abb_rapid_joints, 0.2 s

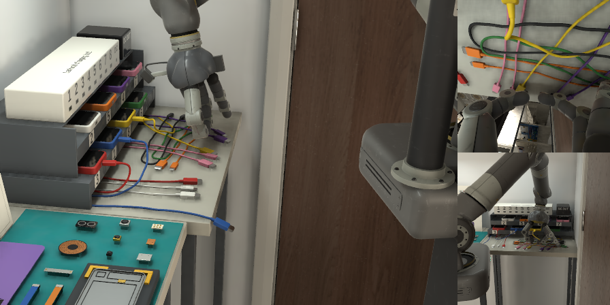R joints -23 46 39 90 -50 83 63, 395 409 878, -18 -20 -96, 95 -30 -12, 14, tips 0 -20 158, 30 124 158, 0 18 160, -30 125 157. Torso joints 708. Base. Camera -944 607 1415, 90 -17 -39, -17 -99 4
MoveAbsJ [-23.2,46.3,39.4,90.4,-50.5,83.2,62.8], vmax, fine, tool0;
g_MoveTo 14.3;
Set_thumb [0.0,-19.9,157.8];
Set_index [30.3,123.6,158.0];
Set_middle [0.0,17.7,159.9];
Set_ring [-30.3,124.7,157.0];
Set_torso [708.1];
Set_base [0.0,0.0,0.0];

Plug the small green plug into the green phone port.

MoveAbsJ [-22.4,45.9,39.4,91.2,-50.2,82.6,62.5], vmax, fine, tool0;
g_MoveTo 14.5;
Set_thumb [0.0,-20.3,157.7];
Set_index [30.3,126.1,155.6];
Set_middle [0.0,18.1,159.7];
Set_ring [-30.3,125.1,156.7];
